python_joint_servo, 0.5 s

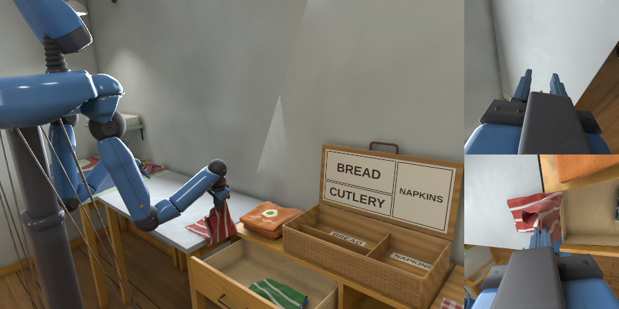R joints 18 7 114 26 -111 -4, 487 -249 951, 24 36 -90, 1 -93 -36, 3. L joints 13 -15 139 7 -90 -101, 426 268 980, 56 0 -83, -83 0 -56, 40. Torso joints 715. Base. Camera -356 -1269 1547, 66 71 -27, 72 -69 -7
right.servo_j([0.308, 0.118, 1.987, 0.456, -1.938, -0.067])
right.gripper.move(0.003)
left.servo_j([0.230, -0.264, 2.421, 0.128, -1.568, -1.764])
left.gripper.move(0.040)
torso.move(0.715)
base.move(0.000, 0.000, 0.000)

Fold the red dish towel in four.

right.servo_j([0.575, 0.199, 1.731, 0.712, -1.974, -0.227])
right.gripper.move(0.000)
left.servo_j([0.229, -0.264, 2.421, 0.126, -1.568, -1.764])
